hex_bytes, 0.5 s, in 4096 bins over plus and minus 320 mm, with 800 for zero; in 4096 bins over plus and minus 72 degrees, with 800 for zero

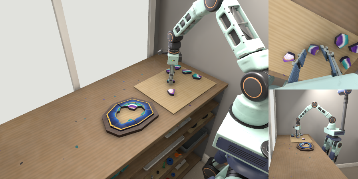R 224 715 1053, 1 100 -1, 17 1 99, 61. Base. Camera 754, -1 61 80, 100 1 0

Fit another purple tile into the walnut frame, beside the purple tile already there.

801800802800800807AC3800800800
